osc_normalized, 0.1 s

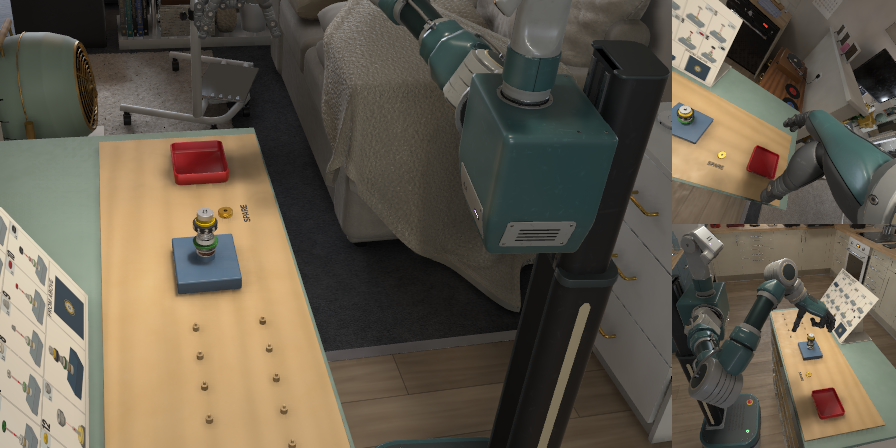R 457 -249 328, 0 0 -100, 100 0 0, 96, tips 15 -12 123, 24 105 124, 6 106 125, -10 40 67, -22 39 60. Base. Camera 482 1078 894, -13 -81 -58, -99 11 7

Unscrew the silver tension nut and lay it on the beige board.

[0.000, 0.003, 0.000, 0.000, 0.000, 0.000, -1.00, 0.000, 0.000, 0.000, 0.000, 0.000, 0.000, 0.000, 0.000, 0.000, 0.000, 0.000, 0.000, 0.000, 0.000, 0.000, -0.002, 0.029, 0.010]
